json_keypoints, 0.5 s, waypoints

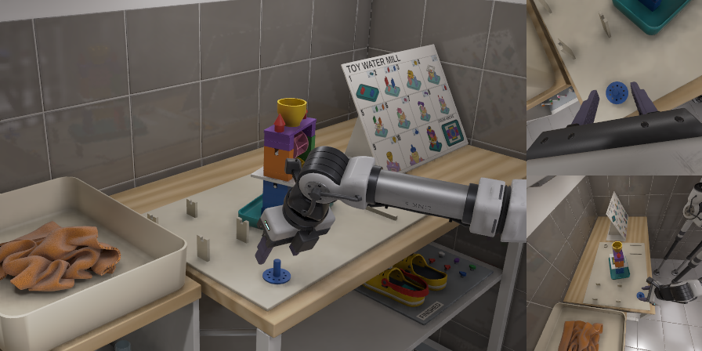R 576 428 61, 50 -21 -84, -40 -92 0, 57. Base. Camera 27 1183 590, 57 -73 -38, -78 -62 2
{"arm": {"points": [516.7, 453.7, 162.1, 591.4, 463.3, 61.1, 561.0, 392.8, 61.1]}, "base": [0.0, 0.0, 0.000]}

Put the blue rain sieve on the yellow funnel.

{"arm": {"points": [521.1, 451.8, 143.6, 593.0, 455.1, 42.7, 568.3, 397.5, 42.6]}, "base": [0.0, 0.1, 0.000]}
